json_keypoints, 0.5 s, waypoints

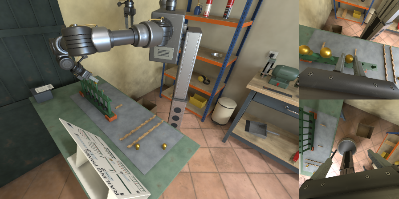R 361 -139 507, 0 0 -100, 0 -100 0, 110. L 447 310 253, -35 -56 -75, -85 53 -1, 24. Base. Camera -37 1026 710, 14 -79 -60, -98 -21 6
{"right": {"points": [360.9, -138.9, 626.6, 360.8, -73.8, 506.6, 360.8, -203.8, 506.5]}, "left": {"points": [489.1, 377.5, 342.7, 428.7, 321.6, 252.6, 466.2, 298.1, 253.0]}, "base": [0.0, 0.0, 0.000]}

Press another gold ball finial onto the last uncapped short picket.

{"right": {"points": [361.0, -138.6, 626.3, 360.9, -73.6, 506.4, 360.9, -203.6, 506.3]}, "left": {"points": [492.0, 382.8, 355.1, 425.6, 331.3, 264.7, 474.3, 300.7, 264.7]}, "base": [0.1, 0.0, 0.000]}
